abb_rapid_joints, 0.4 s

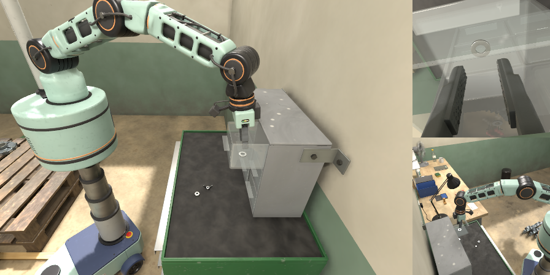R joints 71 64 -4 45 9 63 -31, 279 -741 243, 11 -11 -99, 70 71 0, 31. Torso joints 410. Camera -155 -1002 589, 60 58 -55, 70 -71 2
MoveAbsJ [71.2,64.2,-3.9,45.1,8.7,62.8,-31.4], vmax, fine, tool0;
g_MoveTo 31.4;
Set_torso [409.6];

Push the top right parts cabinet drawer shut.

MoveAbsJ [75.6,46.7,-0.8,69.6,12.0,49.9,-38.0], vmax, fine, tool0;
